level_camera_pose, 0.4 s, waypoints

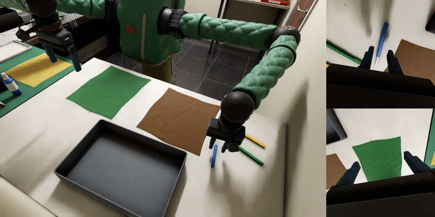R -345 377 580, 0 100 0, -90 0 44, 110. L 219 560 353, -1 100 0, -95 -1 32, 34. Base. Camera 1404, 3 72 69, 100 -4 0
R414594395500600500410500544110 L555640338499600500405499532034 B500500500

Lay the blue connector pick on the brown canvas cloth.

L554649338
